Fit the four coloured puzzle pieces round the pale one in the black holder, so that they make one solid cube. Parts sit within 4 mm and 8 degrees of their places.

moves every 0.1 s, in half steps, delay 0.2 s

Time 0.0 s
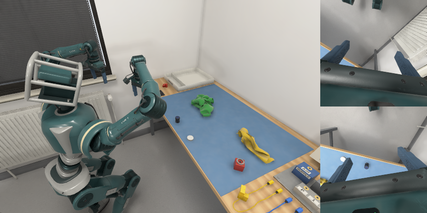C536 R469625442500600499422500562110e489588372 L396612484500600500422500563110e324577493

hold
B503500500
B511499499
B522498498
B532497497
B542496496
B550495496
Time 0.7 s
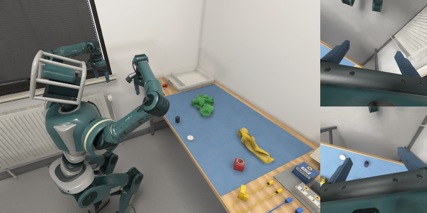C536 R475625447500600499422500562110e495588378 L402612490501600500422500563110e330577500

B557495495
B561495494
B564494494
B566493494
B566494494
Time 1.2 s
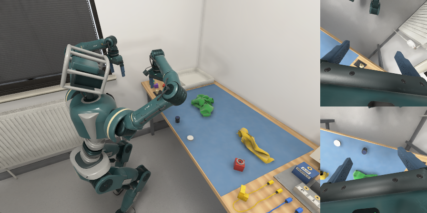C536 R495625466500600499423500564110e511588393 L423612509501600500423500564110e348577518

B564494495
B560495495
B554495495
B546496496
B538496497
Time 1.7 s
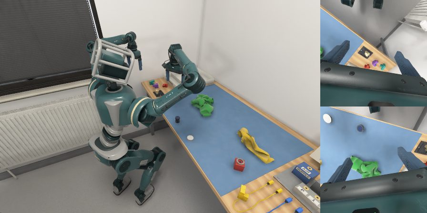C536 R521625489500600499424500565110e535588416 L450612533500600500425500566110e375577544

B529497497
B518498498
B507499499
hold
hold
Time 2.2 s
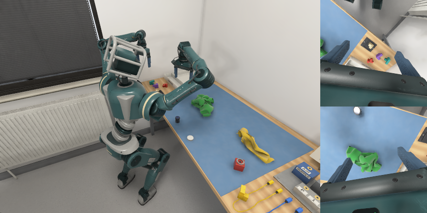C536 R533625499500600499425500566110e549588428 L463613545500600500425500567110e390577558

hold
hold
hold
R502500491500506500460 L503502504500494500460
R506502478500516500460 L509508513500484500460
R515506452500538500460 L522520526500462500460
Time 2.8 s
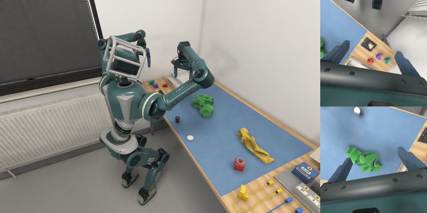C536 R533625498500600499425500566110e549588428 L462612544500600500426500567110e391577558

R526510426500560500466 L532534540500440500460e518496498
R532514406500576500500 L541550551500426500461e524496499
R532516396500582500500 L544562557502420500500e534512516
R532518394500586500500 L545572561502416500500
R534520393500586500500e485558403 L545576561500416500500
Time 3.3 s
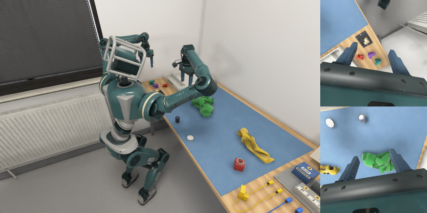C536 R538627483500600500459500591068e549592412 L469620552500600500405500530071e395576558

R534522393500584500500e476558407 L544574559500416500500e543522524
R533522398500582500500e476566419 L543570555502420500500e544528526
R525518422498564500500e481556443 L535558544502436500500e535528522
R517512444498546500500e476528460 L525540532502454500500e524524518
R513508453498536500500e468508461 L519532525502464498500
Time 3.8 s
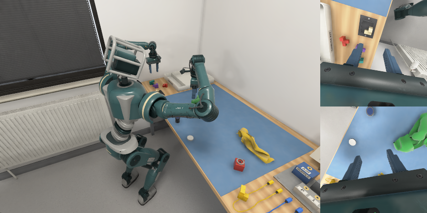C536 R546632455500600501537499593061e545610386 L481640569499600500411499454050e406582564

R513506455498534498500e464502462 L519530523502466498500
R515508452498538498500e460500463 L520532527500464500500e521524514
R518512446498544500500e440488455 L525538532500458500500e526532519
R520514437500550500500e412464448 L527544535500450500500e530530517
R521516429500554500500e393446454 L530548537502446500500e532534516
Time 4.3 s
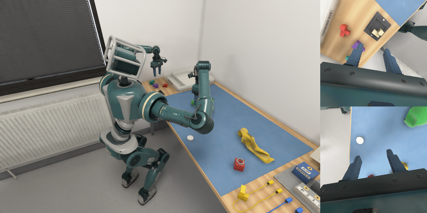C536 R551636440500600500572500569061e534614373 L488650577500600500438500421050e414590569

R526520415498566500500e377430467 L536560546502434500500e540546519
R532522402498578498500e386442480 L541570555502422500500e548556517
R532522396500584498500e417480482 L544572559502418500500
R532524394500584498500e442500485 L546566558502418498500e556560507
R534528393498584498500e454496493 L545554554502422498500e556560503
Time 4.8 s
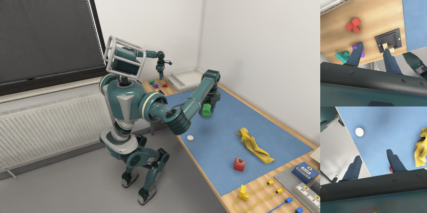C536 R558641420499600500598501521061e509602365 L496665588499600500488500401050e424599573

R534528395498584500500e465490499 L538542548502432500500
R534530393500584500500e479500496 L525524534502454500500
R534532393500584498500e492518489 L514510518502476500500
R532532394498584498500e500516492 L505502507502490498500
R535536397498584500500
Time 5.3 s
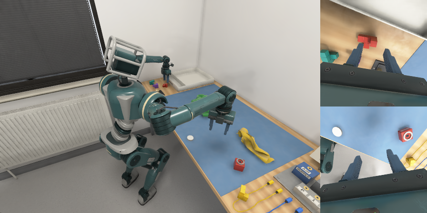C536 R567649388500600501579501438061e497602362 L507678602499600499552500415050e439613572

R535538397498586500500
R535542397498584498500
R537546397500584498500
R535550399500584500500
R532550406498578500500
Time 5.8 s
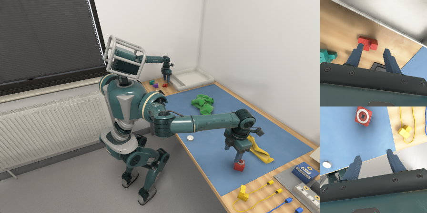C536 R575658362500600501518501402061e500603362 L507678602500600500555500416050e439613572

R530548417498568500500
R524538444500546498500
R513526473500524498500
R507512493498510500500
hold
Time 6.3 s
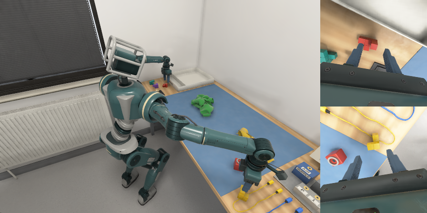C536 R583671338500600501454501411061e512609363 L507678602500600500554500416050e439613572

hold
hold
L500510498
L499524496500502500500
L499542496500504502500
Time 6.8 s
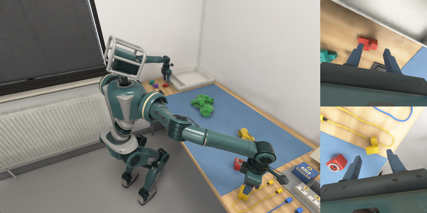C536 R584672337500600500450500413061e514610363 L507678602500600500554500416050e439613572

L500550498500502500460
L502538498500500500460
L500520500500500500460
L500506500502500500463
hold
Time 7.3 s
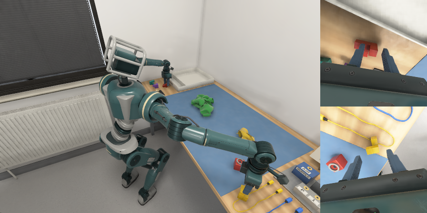C536 R584672337500600500450500413061e514610363 L507688601500600500553500415033e439618573

L500500500500500500500
hold
hold
L500500500
hold
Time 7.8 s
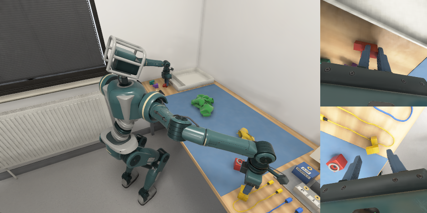C536 R584672337500600500450500413061e514610363 L507689601500600501553500415017e439618573

hold
L500488498500502500500
L497470496500506500500
L491438484500522500500
L484416469500540500500
L473426454498558500500
L466452443498574500500
L465478438498582500500e451470508
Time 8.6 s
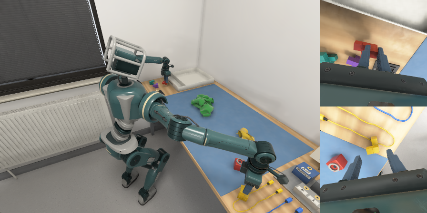C536 R584672337500600500450500413061e514610363 L505677598500600501538501408017e435610573

L465492436498582502500
L463500434498582502500
L463502436498582500500
R500500500 L465502436498582500500
L465502436498582500500
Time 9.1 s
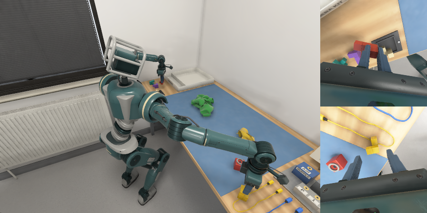C536 R584672337500600500450500413061e514610363 L495670579500600501458501409017e419603576

L468512441498576502500e476500505
L472524449498566502500e484502503
L481526465500544500500
L488520482500524500500
L496510493
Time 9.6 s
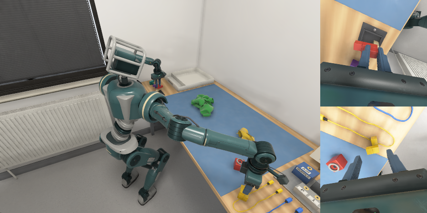C536 R584672337500600500450500413061e514610363 L486674564500600501410500457017e413604578

L500504498
hold
hold
L500502502
L503506504
L503510504
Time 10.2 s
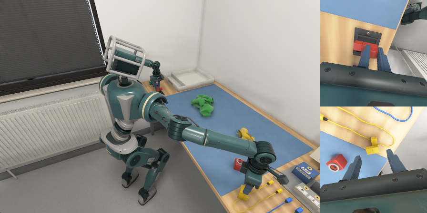C536 R584672337500600500450500413061e514610363 L485676563500600501407500463017e413605578

L502510502498500500500
L500510500
L500510500
L500510500
L500510500
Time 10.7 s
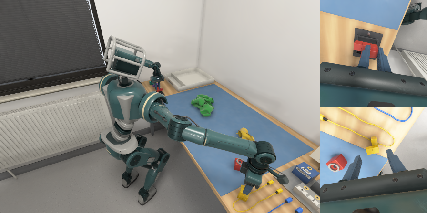C536 R584672337500600500450500413061e514610363 L486678563500600500407500463017e414606579

L500510500
L500512500
L500512500
L500510500
L500510500
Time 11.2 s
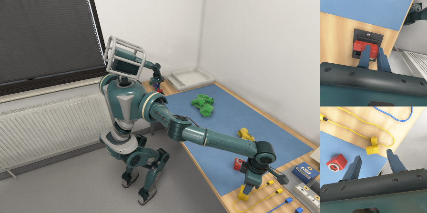C536 R584672337500600500450500413061e514610363 L486681563500600500407500462017e414607579

L498510500
L498510500
L498510500
L498510500
L498510500
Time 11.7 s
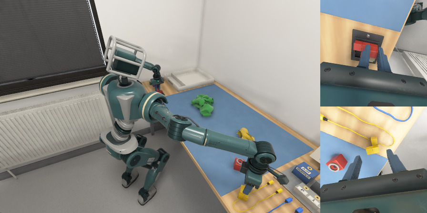C536 R584672337500600500450500413061e514610363 L486684563500600500407500463017e415609579

L498512500
L500512500
L500508500
hold
hold
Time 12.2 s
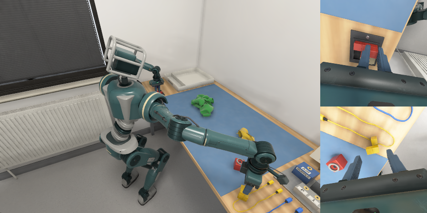C536 R584672337500600500450500413061e514610363 L485687563500600500407500463017e415610580

L500502500500500500517
hold
L500500500
hold
L500492500
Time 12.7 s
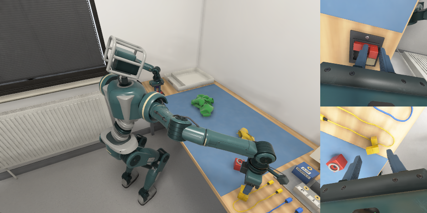C536 R584672337500600500450500413061e514610363 L485688563500600500407500462031e415610580

L500480500
L498460509500498500500
L494442524500496500500
L488446551500494500540e469482498
L478472584500488500540e462496503
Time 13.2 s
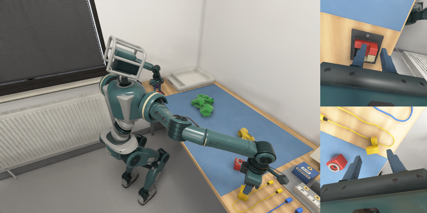C536 R584672337500600500450500413061e514610363 L485683564500600500408500462034e414609580

L471496610500486500540e461512508
L467508621500486500540
L465510623500484500540
L465510623502484502534
L466510619502484502500
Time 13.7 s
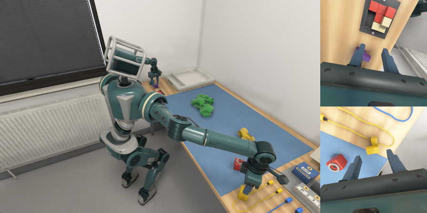C536 R584672337500600500450500413061e514610363 L479676588501600499412500453046e404609581

L471508610502486500500
L477506588502488500500
L486502554
L495500525
hold
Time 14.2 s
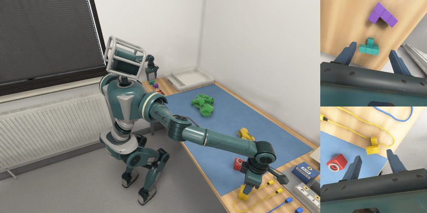C536 R584672337500600500450500413061e514610363 L470679618501600499419500441080e404616583

L500500502500498500500
Le502492498
hold
hold
hold
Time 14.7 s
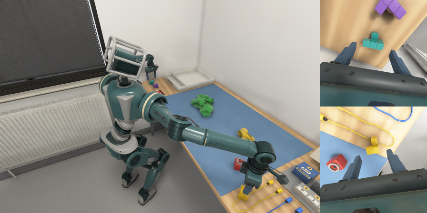C536 R584672337500600500450500413061e514610363 L469679621501600500420500440080e405616583

L500510502
L500522502502500500500
L500538502
L500548502500500500460
L500538502500500500460
